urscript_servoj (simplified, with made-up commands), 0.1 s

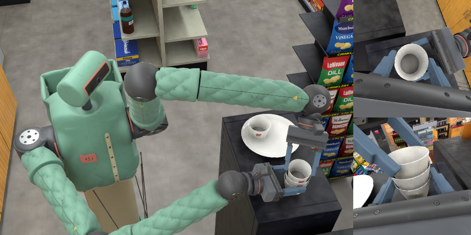R joints 88 -15 -57 75 -104 41 1, 680 564 45, 8 98 -17, 100 -8 1, 71. L joints 150 -10 112 95 71 93 -105, 681 568 97, 53 -37 -77, -57 -82 0, 66. Torso joints 832. Camera 1289 32 1101, -67 18 -72, 30 95 -3
right: servoj([1.5313, -0.2650, -0.9923, 1.3130, -1.8150, 0.7217, 0.0122])
right: rq_move(91)
left: servoj([2.6199, -0.1750, 1.9629, 1.6511, 1.2338, 1.6171, -1.8267])
left: rq_move(102)
set_torso([0.832])

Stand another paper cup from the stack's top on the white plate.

right: servoj([1.5310, -0.2649, -0.9924, 1.3132, -1.8131, 0.7240, 0.0136])
right: rq_move(97)
left: servoj([2.6308, -0.1678, 1.9583, 1.6150, 1.2149, 1.6468, -1.8250])
left: rq_move(106)
